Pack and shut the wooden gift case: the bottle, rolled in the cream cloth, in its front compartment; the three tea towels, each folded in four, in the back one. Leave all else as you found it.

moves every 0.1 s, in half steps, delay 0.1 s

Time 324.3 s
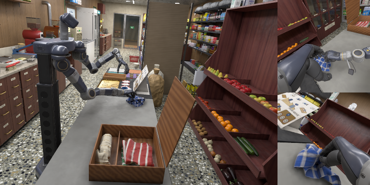C519 R499665691553577536563436543000t516536625i521549625m504547626r488547622l473577609e413634594 L469613709490590458409509541070t514496624i521411626m504411626r488410622l472409608e390616740

R485464489499500501500l500499500
R487466488499500501500
R486468491498498504500
R489474491l500499500
R491478492499500501500
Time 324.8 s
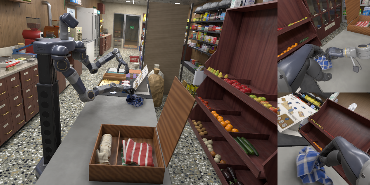C519 R495657689551578535564438545000t516536625i521549625m504547626r488547622l473576609e413635590 L469613709490590458409509541070t514496624i521411626m504411626r488410622l472409608e390616740

R493488495
Rl500499500
hold
hold
Rl500499500
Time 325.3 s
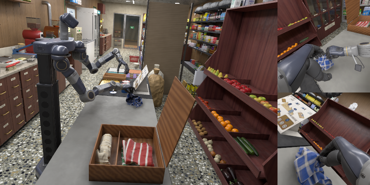C519 R494654688550579535565439545000t516536625i521549625m504547626r488547622l473574609e414635589 L469613709490590458409509541070t514496624i521411626m504411626r488410622l472409608e390616740

hold
R497492497
R496482493501500501500l500499500 L497500497499498501500
R496474490503500503500
R498472489501500504500 L496498498499498501500
R498470489501498504500l500499500 L497498500
R498466486501498504500 L497498500499498501500
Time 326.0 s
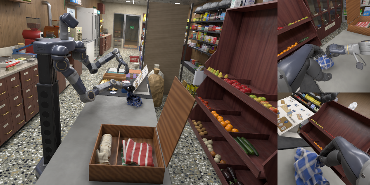C519 R494649687548580536566440545000t516537625i521549625m504547626r488547622l472573609e415634587 L468613709490590457409509540070t514496624i521411626m504411626r488410622l472409608e389616740

R495462486501500504500l500499500 L497500497497498500500
R497460484503500506500l500499500 L497500497497498500500
R495460486503498506500 L496498498499498501500
R497458484503498506500l500499500 L497498500499496501500
R498456483503500506500e521486487 L497498497497496500500
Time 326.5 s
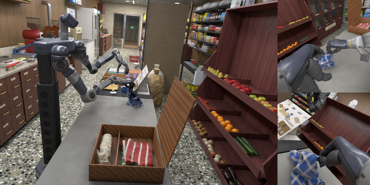C519 R493639683544582538569443544000t516537625i521549625m504547626r488547622l472572609e418633584 L468613709490589455408509538070t514496624i521411626m504411626r488410622l472409608e389617740

R497452481503500506500l500499500 L497500497496496501500
R495450480503498506500
R495450480503498506500l500499500 L496500498496498501500
R497448479504498507500 L496500496496496501500
R496448477504498507500l500499500 L496500496496494501500
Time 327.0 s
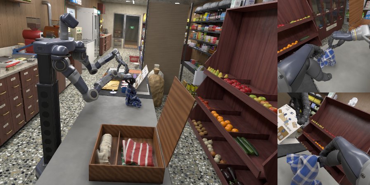C519 R493627679539583540571445544000t516537625i521549625m504547626r488547622l472571609e423629580 L468613708490587451407509534070t514496624i521411626m504411626r488410622l472409608e388619739

R496448471504500507500 L496502493494494503500
R495448470504500507500l500499500 L495502491491496502500
R495446467505500506500 L496502490491496502500
R493448466507498507500l500499500 L495504488491494502500
R494448463507498507500e517482480 L495506486491492502500
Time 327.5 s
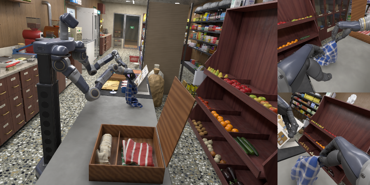C519 R492613671533583544575448542000t516537625i521549625m504547626r488547622l472569609e427626577 L468614707491583445405509529070t514496624i521411626m504411626r488410622l472409608e386622737

R492446461507500507500l501499500e517480480 L495506486490492504500
R492446461507500507500l501499500 L495504486490492504500
R494448460507498507500 L495504486489492502500
R494446460507498507500l500499500 L495506486489494502500
R494444460507500507500 L495506486490494504500
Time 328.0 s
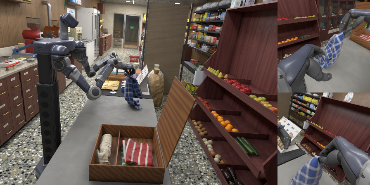C519 R490599661526582550578451540000t516537625i521549625m504547626r488547622l473568609e431621572 L467616703493577436403509521070t514496624i521411626m504411626r488410622l472409608e384626733

R492444461507500507500 L494506484490492504500
R494446460507500507500l500499500 L494506484489492502500
R492446458507498507500 L497506484489492502500
R492446458507498507500 L497506484490492504500
R492446458507500507500l500499500 L494506484490492504500
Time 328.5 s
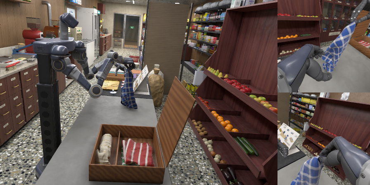C519 R488584651520581555581454537000t516537625i521549625m504547626r488547622l473567609e435615568 L467617699496569428401507513070t514496624i521411626m504411626r488410622l472409608e381631728

R494444460507500507500 L494506484489492502500e487514485
R494446460507500507500 L494506484489492502500
R494448460507500507500l500499500e515468481 L494506481489492502500
R492448458507500507500 L494508481487492501500
R494448457507500505500l500499500 L494508481487492501500
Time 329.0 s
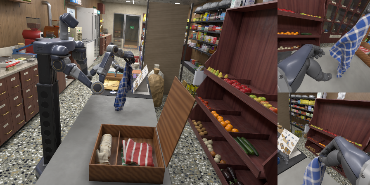C519 R487571642515579560584458535000t516537625i521549625m504547626r488547622l472566609e438609565 L466619695499562422400506505070t514496624i521411626m504411626r488410622l472409608e378635723

R494448460507500505500l500499500 L494508481489492502500
R494450460505500506500 L495508480489492502500
R494450463505500506500l500499500 L495508480487492501500
R494452463507500505500 L494508481489490499500
R495454461507500505500l500499500 L493508480489490499500
